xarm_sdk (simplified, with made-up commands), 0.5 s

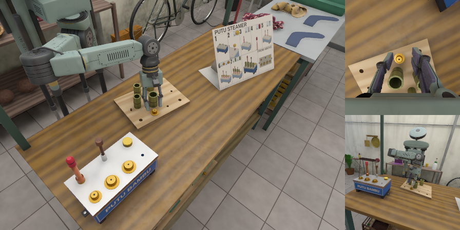R 666 34 97, 25 -15 -96, -51 -86 1, 46. Base. Camera 1125 -448 781, -39 54 -75, 76 65 7
arm.set_servo_cartesian([666.1, 33.9, 97.2, 179.7, -17.2, -30.4])
arm.set_gripper_position(326)
base.move(0.0, 0.0, 0.0)

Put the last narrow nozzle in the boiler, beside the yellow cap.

arm.set_servo_cartesian([655.9, 52.4, 88.7, 179.9, -17.0, -30.5])
base.move(-0.1, 0.1, 0.0)
